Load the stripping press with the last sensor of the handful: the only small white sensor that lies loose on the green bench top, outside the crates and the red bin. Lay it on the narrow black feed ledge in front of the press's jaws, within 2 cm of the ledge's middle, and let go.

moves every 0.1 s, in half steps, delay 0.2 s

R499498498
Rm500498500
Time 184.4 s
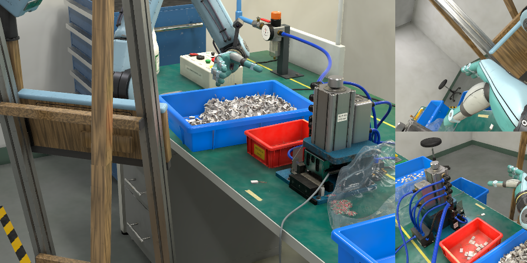C522 R528634687549507413414490450096t515488623i521606624m504606625r487607622l472604602e473558746

Ri498500500m500481499r500489501l500498501
Ri496500500m500456485r500458494l502476507
Ri495500500m502446462r502437467l506446496
Rm502461457r503452448l507440467
Ri498500500m502484471l505464455
Rl501491467
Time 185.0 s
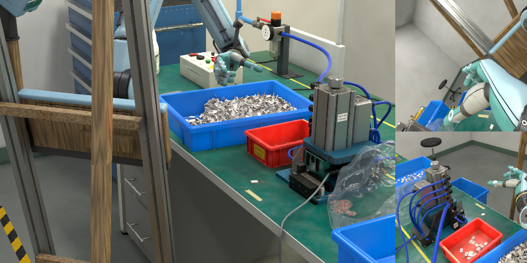C522 R528633687549507413414490450079t515488623i517606624m504559607r488560612l475574609e473558746

Rm500499494l500501485
Rm500500495r500500498l500501496
Rr500500496l500501497
R497500499r500501497
Rr500500498e504498507
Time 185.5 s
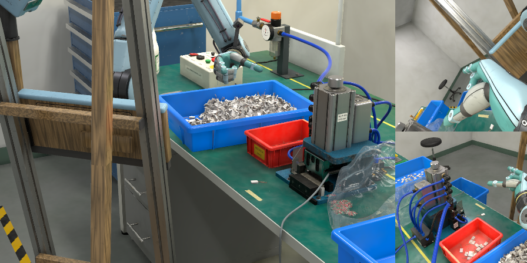C522 R528633687549507413414490450072t515488623i515606624m506543575r490540570l479539561e473558746

Rr500500499e507496510
Re510494515
Re511494517
Re515492519
Re516492521
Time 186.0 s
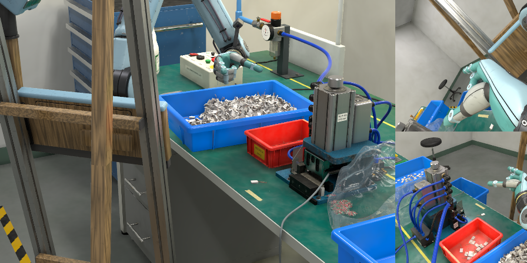C522 R528634687549507413414490450072t515488623i515606624m506543574r490540566l478539559e474558747

Re519490522
Re520490525
Re520490525
R499500498e521490527
Re523490526
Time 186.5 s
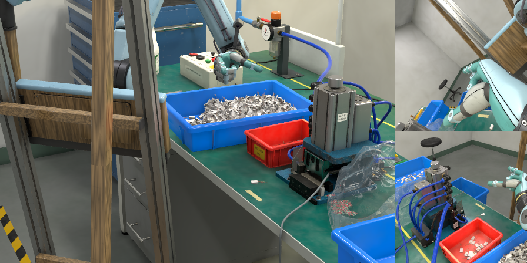C522 R528634687549507413414490450072t515488623i515606624m506543574r490540566l478539559e477556752

Re523490526
Re523490526
Re523492526
Re524492523
Re523492522
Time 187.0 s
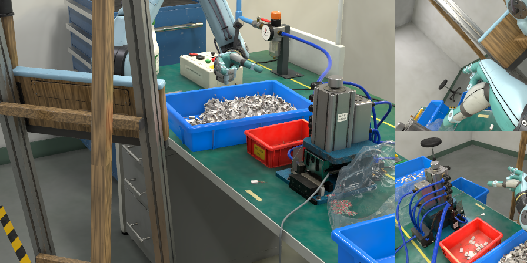C522 R528634686549507413414490450072t515488623i515606624m506543574r490540566l478539559e482554757

Re522492520
Re521492518
Re520492516
Re520494516
Re520494516
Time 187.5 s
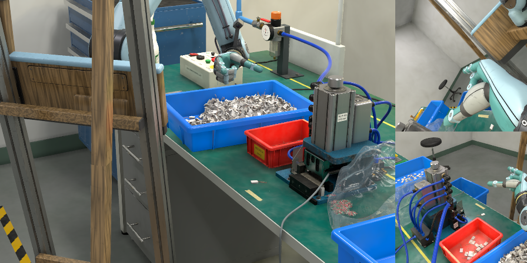C522 R528634687549507413414490450072t515488623i515606624m506543574r490540566l478539559e487553762

Re519494515
Re518494513
Re517494511
Re516494509
Re515494510
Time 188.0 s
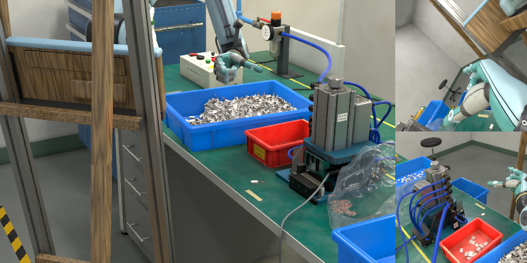C522 R528634687549507413414490450072t515488623i515606624m506543574r490540566l478539559e491551765

Re514494509
Re513494507
Re512496505
R499496498e509494504
Re509496504
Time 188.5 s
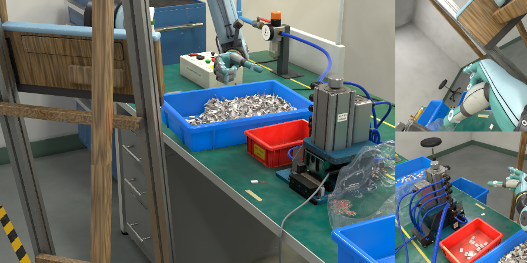C522 R528634687549507413414490450072t515488623i515606624m506543574r490540566l478539559e494551767

hold
Re505498502
hold
hold
Re500498500
